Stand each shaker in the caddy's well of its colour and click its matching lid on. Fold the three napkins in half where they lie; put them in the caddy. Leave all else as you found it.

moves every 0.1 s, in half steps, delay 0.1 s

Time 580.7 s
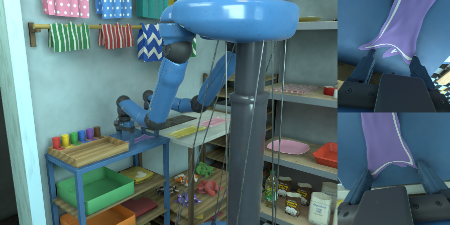C514 R472649702500600499423500564093e541594663 L441648663501600500585500447071e484596597

L508486501500508500500
L514488502500512500473
L519494502500514500500
L516502503498514499500
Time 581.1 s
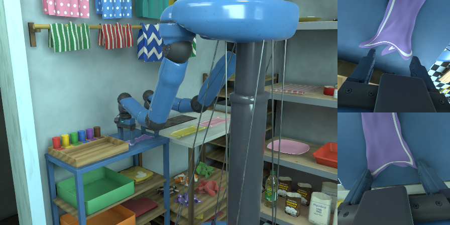C514 R472649702500600499423500564093e541594663 L443644663500600501582500443068e485597596

L507504503498508499500
hold
hold
hold
R506522507 L497508503498502499493
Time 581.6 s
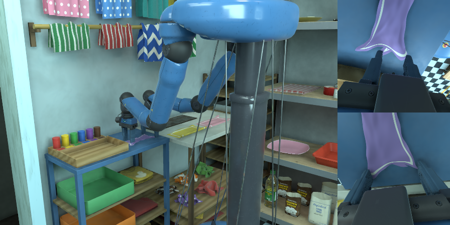C514 R472649702500600499423500563093e541594663 L445644663500600500578500438044e487597596

L496514500498504499500
L497516501498504499500
L498518504
L498516506
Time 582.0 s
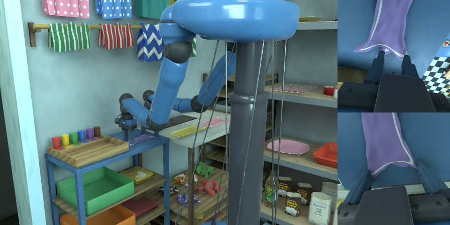C514 R472649702500600499423500563093e541594663 L445646662501600499577499436037e486597596

L498514504
L498514504
L499514502
L499514502
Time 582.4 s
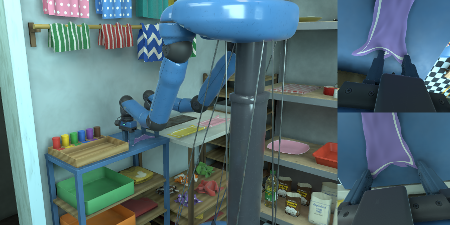C514 R472649702500600499423500563093e541594663 L445649662501600499577499436037e486597596

L499518502
L499520502
L499522502
hold
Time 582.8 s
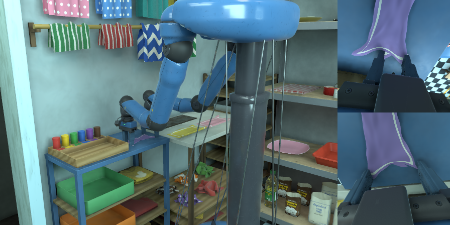C514 R472649702500600499423500564093e541593663 L445649662500600500577500436037e486597596

L499524502498500499503
L497524503496498498500
hold
L497524503498498499500
L497524503498498499506
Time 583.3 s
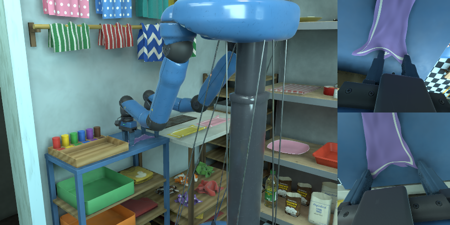C514 R472649702500600499423500564093e541593663 L445649662501600500577500436038e486597596

L494524504
L497524503498498499500
L497524501498496499500
L497524503496496498505
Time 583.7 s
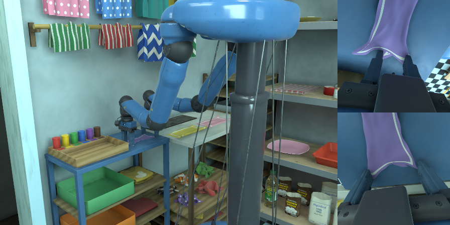C514 R472649702500600499423500564093e541593663 L444649663500600500578500437043e486597596

L495524502
L495524502498498499500
L495524502498496499500
L495524502498496499505
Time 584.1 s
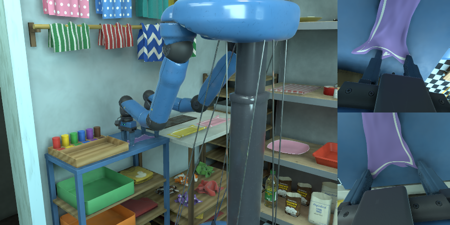C514 R472649702500600499423500564093e541593663 L444649663500600500579500439046e486597596

hold
L495524502496498498500
hold
L496524500498496499505
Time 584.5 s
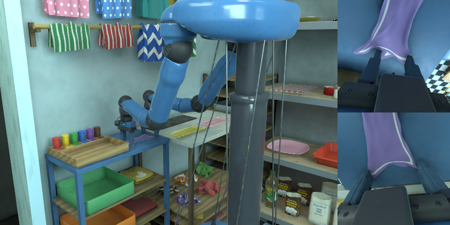C514 R472649702500600499423500564093e541593663 L444649663501600500580499440049e485596597

L495524502
L496524500
L496524500498498499500
L496524500496496498505
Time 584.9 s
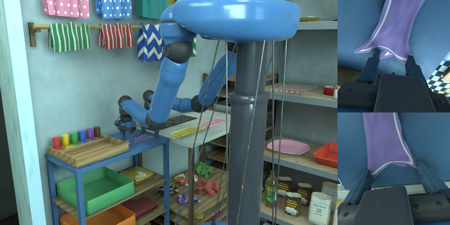C514 R472649702500600499423500564093e541593663 L443649664501600500581500441053e485596597

L493524501
L493524501498498499500
L493524501498496499500
L494524499498496499504
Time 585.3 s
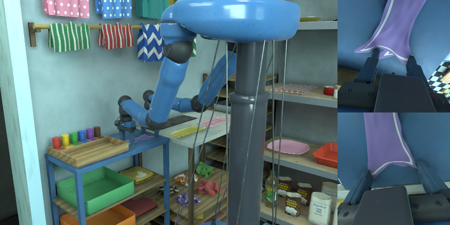C514 R472649702499600499423500564093e541593663 L443649664501600500582500442057e485596597

L493524501
L496524500496498498500
hold
L494524499498496499505
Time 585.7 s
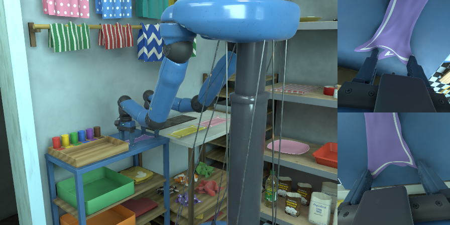C514 R472649702499600499423500564093e541593663 L443649664501600500583500444059e485596598

L493524501
L496524500
L494524499498498499500
L494524499496496498500
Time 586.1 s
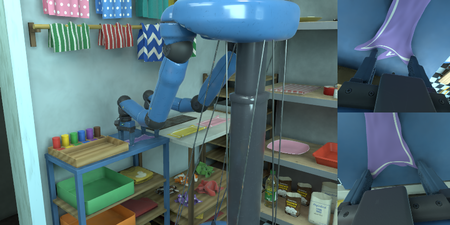C514 R472649702500600499423500564093e541593663 L442649664501600500583500445063e484596598

hold
hold
hold
R501516503501500498500 L497518501498500499500
R497508501 L498512504500500500500
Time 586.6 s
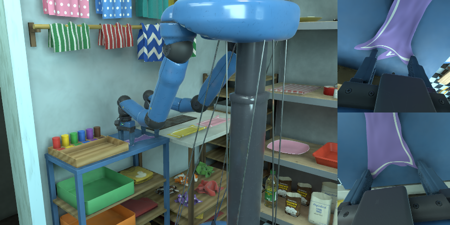C514 R472649702499600499423500564093e541593663 L442649664501600500584500446063e484596598

R496502500 L498504504
R497494501 L498496504
R500486500 L499490502
R500482500 L499484502500498500493
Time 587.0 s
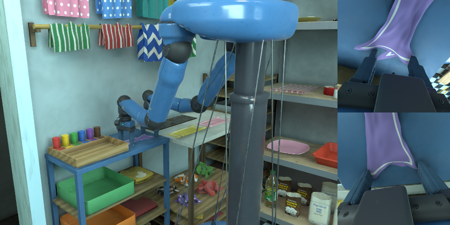C514 R472649702500600499423501564094e541594663 L442649665501600500584499445064e484596598

R501482498 L496480509500488500500
R503482497 L488480519500480500486
R512480488500502500500 L483488523500476500500
R523478477498504499500 L483496525500474500489
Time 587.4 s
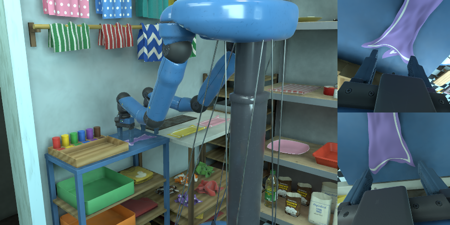C514 R472644702500600500423500564094e541594663 L440645667501600500588499453055e483594600

R532486466499504497500 L483500523500474500500
R536492461499506497500 L484500521500476500492
R539496460497506497500 L483500523501476503500
R537496464497504497500 L486500522501476503500
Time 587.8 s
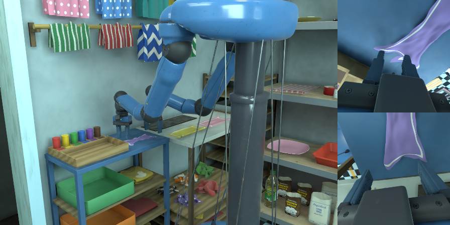C514 R478641695501600499425501566094e547598658 L436644672501600500596499471036e479590605

R527498473498504499500 L492500514500486500500
R516500483498504499500
R508500492
hold
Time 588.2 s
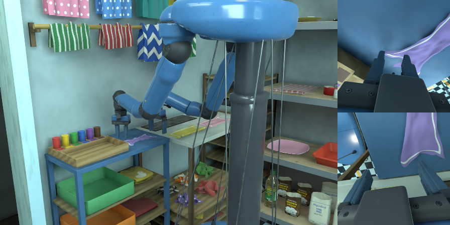C514 R484640689502600497428503569094e552601655 L434644676500600500598500482036e478587608

hold
hold
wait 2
R503500499 L502498496
R503498497
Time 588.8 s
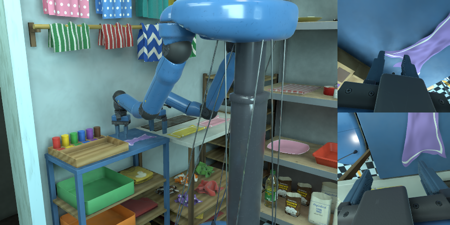C514 R485640689502600497428504569094e552601655 L434644675500600500598500481036e478588608

R503498499
L501500498
hold
hold
L500506500
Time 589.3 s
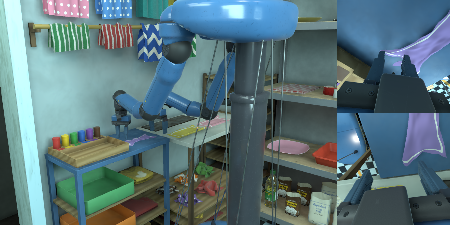C514 R485640689502600497428504569094e552601654 L435644675500600500598500481036e478588608

L500514500
L500518500
L500516500
L502514501
